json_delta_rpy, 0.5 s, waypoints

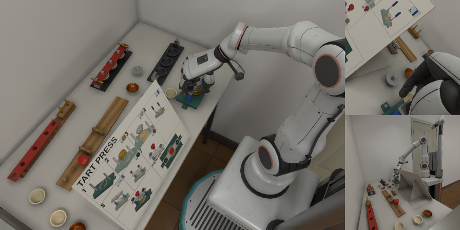R 433 -130 114, 1 0 -100, 82 57 0, 24, tips 22 35 177, 22 99 178, 9 62 105, -14 57 94, -31 55 84. Base. Camera 152 467 973, 29 -45 -84, -83 -56 2

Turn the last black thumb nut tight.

{"arm": {"position": {"x": 9.5, "y": -32.8, "z": -1.2}, "rotation": {"roll": 0.1, "pitch": 0.6, "yaw": 0.1}, "thumb": {"thumb_x": -0.9, "thumb_y": -0.8, "thumb_z": 0.1}, "index": {"index_x": -0.2, "index_y": 0.1, "index_z": 0.0}, "middle": {"middle_x": -0.1, "middle_y": 0.0, "middle_z": 0.1}, "ring": {"ring_x": 0.0, "ring_y": 0.1, "ring_z": 0.2}, "little": {"little_x": 0.2, "little_y": 0.0, "little_z": 0.0}}, "base": {"forward": 0.1, "left": 0.0, "turn_left": 0.0}}
